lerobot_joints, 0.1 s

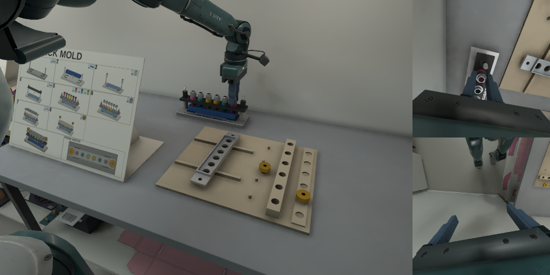R joints -39 137 81 112 -46 101 -110, 317 -153 492, 0 0 -100, 0 100 0, 110. L joints 38 86 -71 51 -70 63 -60, 272 729 83, 0 0 -100, -33 -94 0, 21. Torso joints 491. Base. Camera 246 -42 425, -7 84 -54, 100 8 0
{"right_j1.pos": -39.3, "right_j2.pos": 137.4, "right_j3.pos": 81.4, "right_j4.pos": 111.6, "right_j5.pos": -45.7, "right_j6.pos": 100.6, "right_j7.pos": -109.6, "right_grip.pos": 100, "left_j1.pos": 38.3, "left_j2.pos": 86.5, "left_j3.pos": -71.1, "left_j4.pos": 51.1, "left_j5.pos": -70.4, "left_j6.pos": 63.1, "left_j7.pos": -59.8, "left_grip.pos": 20, "t1.pos": 491.2, "forward.pos": 0.0, "left.pos": 0.0, "turn_left.pos": 0.0}

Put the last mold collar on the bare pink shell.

{"right_j1.pos": -39.3, "right_j2.pos": 137.4, "right_j3.pos": 81.4, "right_j4.pos": 111.6, "right_j5.pos": -45.7, "right_j6.pos": 100.6, "right_j7.pos": -109.6, "right_grip.pos": 100, "left_j1.pos": 38.3, "left_j2.pos": 86.5, "left_j3.pos": -71.1, "left_j4.pos": 51.1, "left_j5.pos": -70.4, "left_j6.pos": 63.1, "left_j7.pos": -59.8, "left_grip.pos": 45, "t1.pos": 491.2, "forward.pos": -0.1, "left.pos": -0.2, "turn_left.pos": 0.0}
